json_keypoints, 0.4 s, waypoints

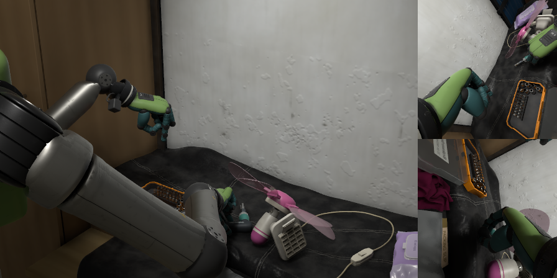R 635 -9 759, 49 -12 -86, 53 82 19, 19, tips 17 29 124, 24 63 126, 6 62 125, -10 41 57, -20 38 53. L 620 217 923, 24 0 -97, -83 51 -21, 0, tips 21 -44 80, 18 -47 124, 6 -44 74, -10 -40 66, -22 -39 60. Camera -257 -984 1590, 59 69 -41, 75 -66 -1
{"right": {"points": [575.5, 6.1, 862.6, 624.4, -24.7, 755.7, 645.1, 7.2, 762.9], "thumb": [17.0, 28.7, 124.0], "index": [23.5, 63.0, 125.7], "middle": [5.8, 61.8, 125.3], "ring": [-10.1, 41.3, 57.3], "little": [-20.3, 38.3, 53.3]}, "left": {"points": [591.3, 217.7, 1039.9, 611.5, 222.4, 921.3, 628.1, 212.2, 925.5], "thumb": [21.0, -44.1, 80.3], "index": [17.6, -47.4, 124.4], "middle": [6.1, -43.8, 74.2], "ring": [-9.8, -40.4, 66.1], "little": [-22.2, -38.7, 60.1]}}

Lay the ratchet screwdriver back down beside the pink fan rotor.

{"right": {"points": [575.5, 5.2, 862.7, 624.0, -26.0, 755.6, 645.3, 6.8, 763.1], "thumb": [17.0, 27.4, 124.0], "index": [23.7, 64.1, 125.8], "middle": [5.9, 63.1, 125.4], "ring": [-10.4, 41.6, 56.5], "little": [-19.4, 38.3, 53.8]}, "left": {"points": [591.3, 217.7, 1039.9, 611.5, 222.5, 921.3, 628.2, 212.2, 925.4], "thumb": [21.5, -44.6, 80.7], "index": [17.7, -46.7, 124.4], "middle": [6.1, -43.8, 74.1], "ring": [-10.0, -39.7, 66.4], "little": [-22.6, -38.9, 60.2]}}
